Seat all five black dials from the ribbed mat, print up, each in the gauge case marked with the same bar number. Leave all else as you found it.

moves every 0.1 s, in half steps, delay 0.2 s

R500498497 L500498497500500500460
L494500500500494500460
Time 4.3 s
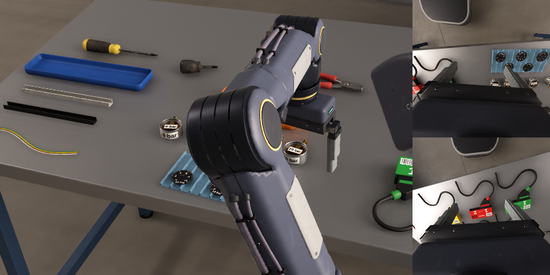C536 R612678454500600500414500551110e626620376 L525688477500600500414500551110e501616403

L486504505499488499460
L476508512496478499500
L466512516494468500460
L459514520494464500468
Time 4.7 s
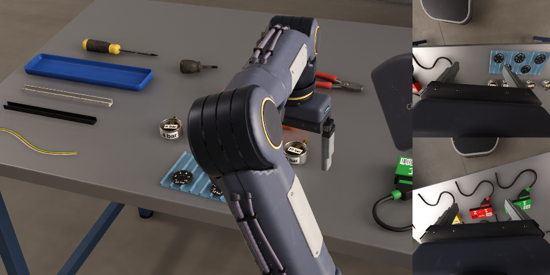C536 R612678454500600500414500551110e626620376 L523688478501600499411501546095e501616404

L456516523494462497500
L454516525494462497500
L453516523494462497500
L453516523494460500500
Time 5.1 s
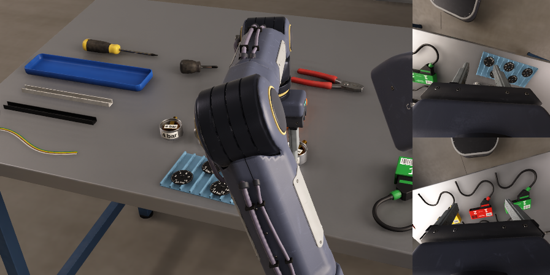C536 R612678454500600500414500551110e626620376 L514692483503600494402504520056e503617409

L456516523494462500500
L456516523494462497500
L454516525494462497500
L454518525494464500500
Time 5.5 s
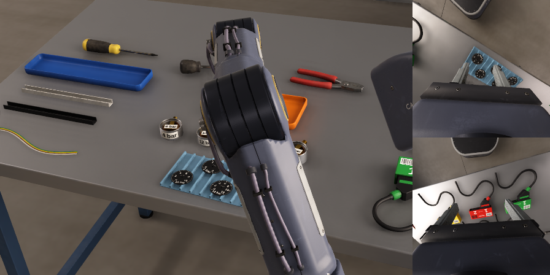C536 R612678454500600500414500551110e626620376 L504696489507599490401506490056e504619417

L454518525494462500500
L456518523496462499500
L456518523494462497500
L454518525494462497500
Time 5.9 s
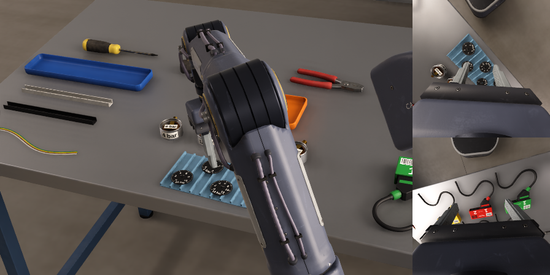C536 R612678454500600500414500551110e626620376 L494700495511599488407506462056e504622426

L454518525494462500500
L454520525494462500500
L457520525494462497500
L456522523494462497500
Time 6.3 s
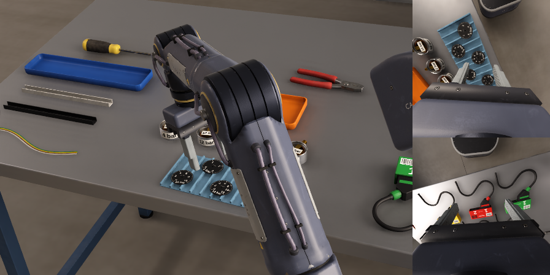C536 R612678454500600500414500551110e626620376 L484704501516598487422504438056e503628436

L457524522496462499500
L461524521494464500500
L470522518496468499500
L480518511497474500500
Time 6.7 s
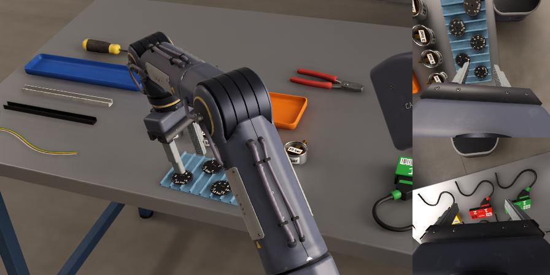C536 R612678454500600500414500551110e626620376 L474710506521597488443502418056e500636445

L489512503497482500500
L497504500
L499500499500498500500
hold
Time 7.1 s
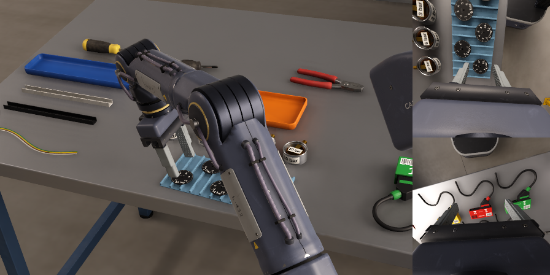C536 R612678454500600500414500551110e626620376 L470713509523597489458500409056e497641449

hold
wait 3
L503496494
hold
hold
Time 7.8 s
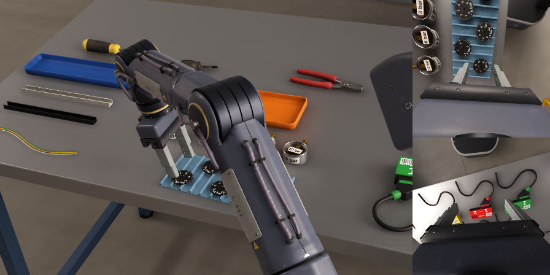C536 R612678454500600500414500551110e626620376 L470714509523597489458500409056e497642450

hold
L500508500
L500520500
L500530500
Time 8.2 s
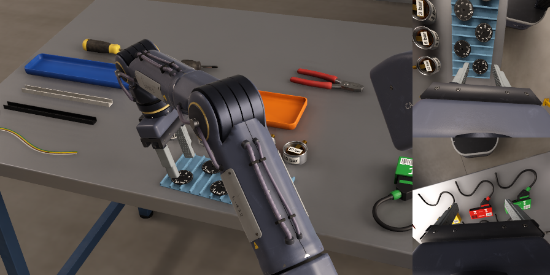C536 R612678454500600500414500551110e626620376 L470713509523597489458500409056e497641449

L500530500
L500522497
L500514497
hold
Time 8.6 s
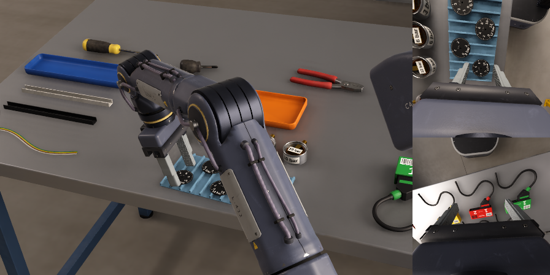C536 R612678454500600500414500551110e626620376 L470720509523597489458500409056e497643451

hold
L501496499500500500484
hold
hold
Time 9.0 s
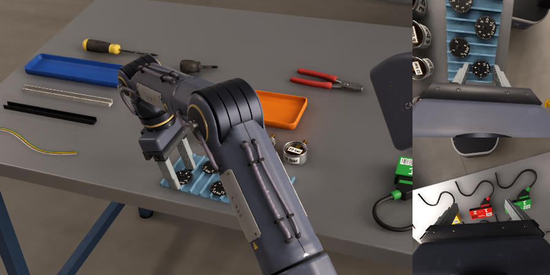C536 R612678454500600500414500551110e626620376 L470721509523597489458500409056e496644451

hold
hold
hold
L500498497501500499494
hold
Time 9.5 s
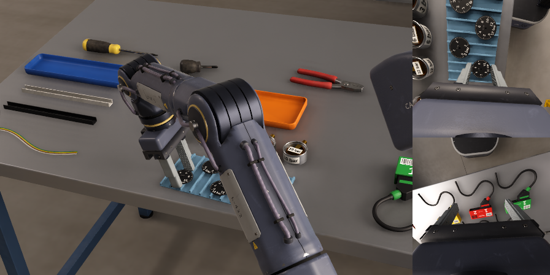C536 R612678454500600500414500551110e626620376 L470721509524597489458500409044e496644451

hold
hold
L510480499501500504500
L521462502503500509500
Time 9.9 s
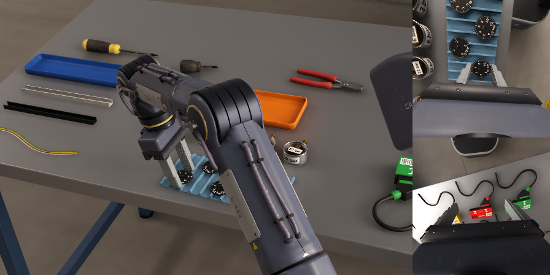C536 R612678454500600500414500551110e626620376 L470721509524596489458500409044e496644451

L548452509505500511500
L572454517507500513500
L590460521507500516500
L599472522507500516500
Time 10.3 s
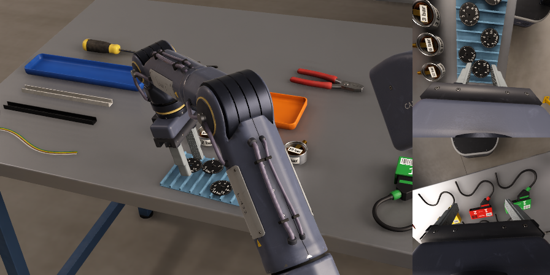C536 R612678454500600500414500551110e626620376 L477714511518598492458500409044e500639448

L603480523507500516500
L607484525508500514500
L604490524507500513500
L600496523507500513500
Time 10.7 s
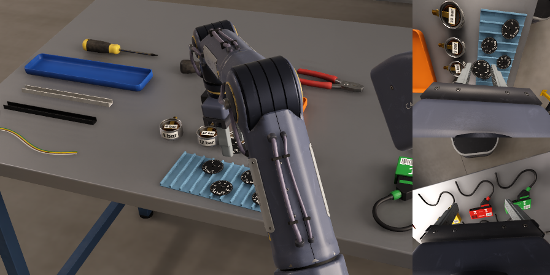C536 R612678454500600500414500551110e626620376 L499709516506600497458500409044e511631444

L589502520507500513500
L575504517507500513500
L546504511506500509500
L525506503503500506500
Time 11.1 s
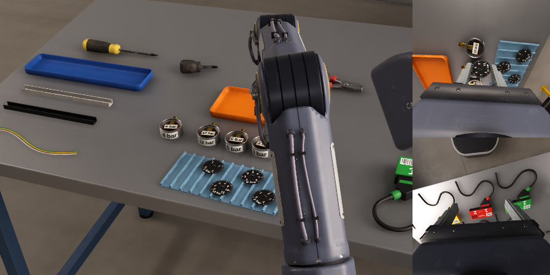C536 R612678454500600500414500551110e626620376 L519708522496600502458500409044e521630444

L510504499
hold
L501498499
hold
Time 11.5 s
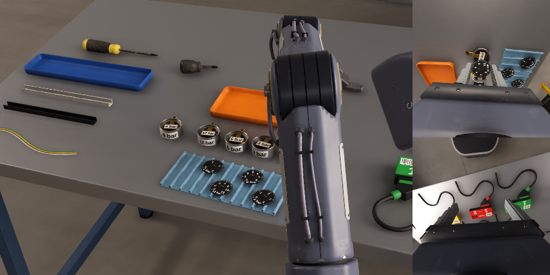C536 R612678454500600500414500551110e626620376 L524710523492600504458500409044e525630445

L500500497
L504506496
L507514496
L511522495
L511524495
L509516494
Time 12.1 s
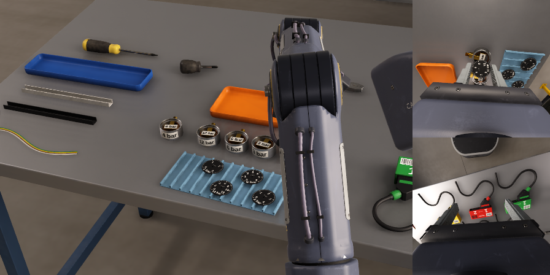C536 R612678454500600500414500551110e626620376 L525712523492600504458500409044e525630445

L507510493
L506504494
L507500496
L507498496
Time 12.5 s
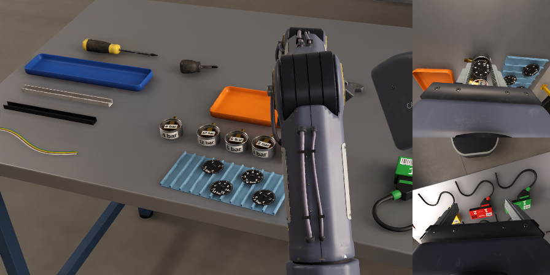C536 R612678454500600500414500551110e626620376 L527716522492600504458500409044e526631446

L507498493
hold
hold
hold
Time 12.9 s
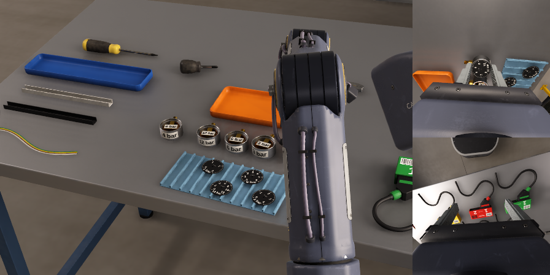C536 R612678454500600500414500551110e626620376 L528716522492600504458500409044e527631446

L501498499500500500510
L501498499500500500509
hold
hold
hold
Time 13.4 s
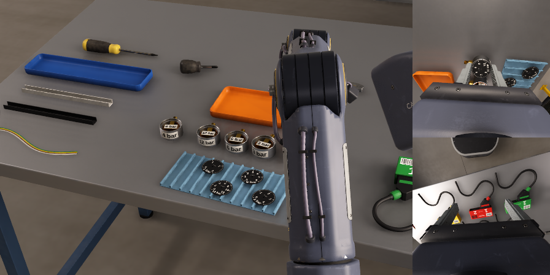C536 R612678454500600500414500551110e626620376 L528716522492600504458500409044e527631446

hold
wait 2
L493482493497500494503
L483466486495500489500
L462462472493500484500
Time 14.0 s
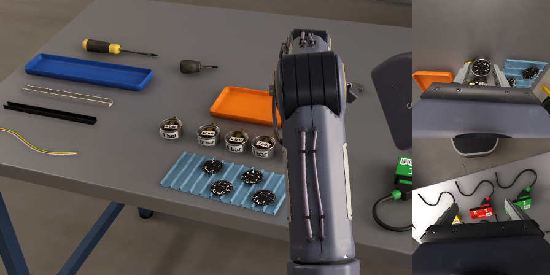C536 R612678454500600500414500551110e626620376 L528716521492600503458500409053e527631446

L444468459490500479500
L430482451491500476500
L427496448491500476500
L436508454489500477500
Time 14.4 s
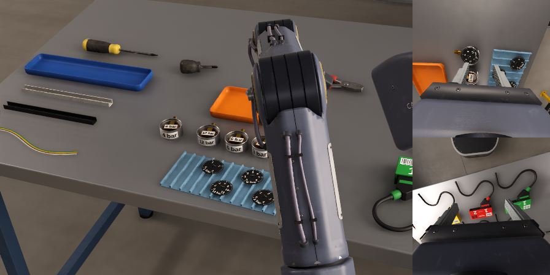C536 R612678454500600500414500551110e626620376 L519709515506600497458500409056e519628442

L451514464490500481500
L471518475493500487500
L487514487496500493500
L497508494
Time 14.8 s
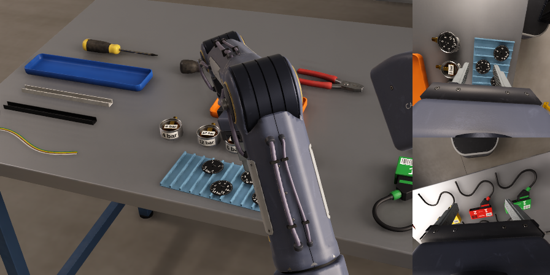C536 R612678454500600500414500551110e626620376 L506712507521597491458500409056e510628440

hold
L500498497500500500500
hold
L501500499
L500510500
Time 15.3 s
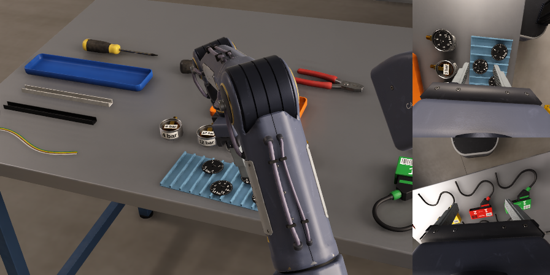C536 R612678454500600500414500551110e626620376 L505713506524597489458500409056e509629441

L500520500
L499528499
L499530499
L500522497
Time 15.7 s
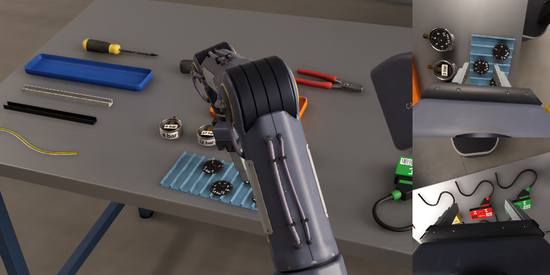C536 R612678454500600500414500551110e626620376 L505717506524597489458500409056e509630442

L501512499
L500504497
L500500497
hold
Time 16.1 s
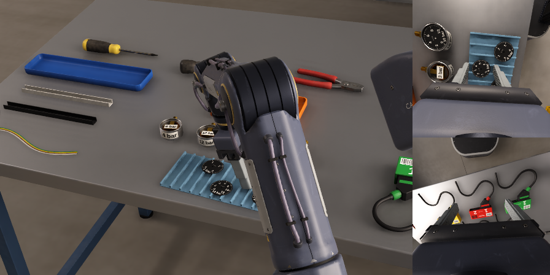C536 R612678454500600500414500551110e626620376 L505721506524597489458500409056e509631444

L501496499500500500484
hold
L500498497
hold
hold
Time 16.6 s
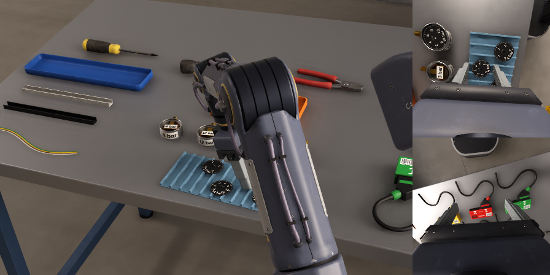C536 R612678454500600500414500551110e626620376 L505721506524597489458500409056e509631444

hold
hold
L501498499500500500494
hold
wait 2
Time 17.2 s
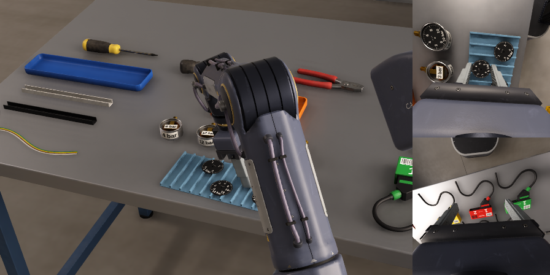C536 R612678454500600500414500551110e626620376 L505721506524597489458500409044e509631444

L499478501503500506500
L494458511507500513500
L488446534510500519500
L479446559511500523500
